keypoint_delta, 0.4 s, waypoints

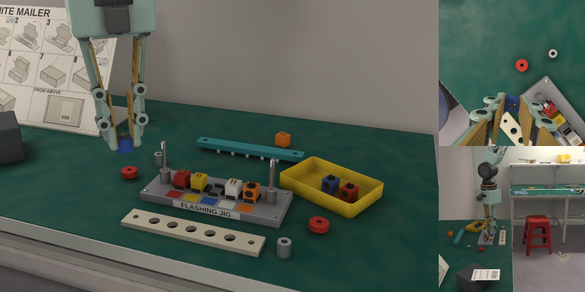R -160 291 688, 0 100 0, 93 0 37, 24. Camera 416, 0 42 91, 100 1 0

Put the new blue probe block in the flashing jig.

R605483493515500486484500513
